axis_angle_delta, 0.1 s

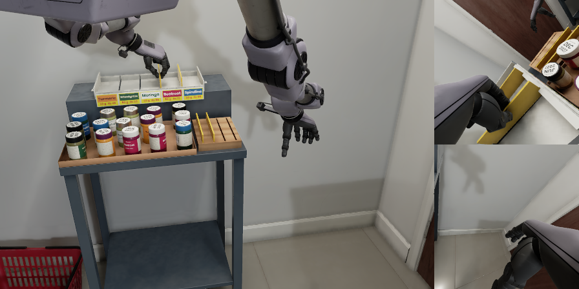R 622 -63 809, 0 0 -100, 100 0 0, 96, tips 15 -12 123, 26 105 124, 5 106 125, -16 106 122, -40 102 103. L 618 485 947, 30 13 -94, -67 73 -11, 0, tips 14 -42 123, 21 -54 125, 5 -54 124, -12 -43 56, -28 -40 51. Base. Camera -381 -512 1365, 72 53 -45, 59 -81 -2

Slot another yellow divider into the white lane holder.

right position: -0.2 -0.2 -0.1; rotation: -0.75 0.66 0.10 0.1
left position: -0.9 -0.4 -1.6; rotation: -0.32 0.95 0.01 1.1; thumb: 0.7 -3.6 -2.2; index: -0.2 2.0 -1.0; middle: 0.0 1.8 -1.0; ring: 0.0 0.0 0.0; little: 0.0 0.1 0.1
base: 0.0 0.0 0.0
